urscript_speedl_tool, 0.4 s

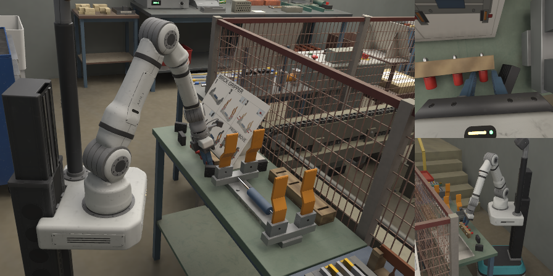R 74 805 1331, 31 95 -2, 44 -17 -88, 32. Base. Camera 1657, 4 46 89, 100 -9 0

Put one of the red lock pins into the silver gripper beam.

speedl(in_tool([0.000, 0.000, 0.000, 0.00, 0.00, 0.00]), a=5)
rq_move(255)
set_base([0.000, 0.000, 0.000])
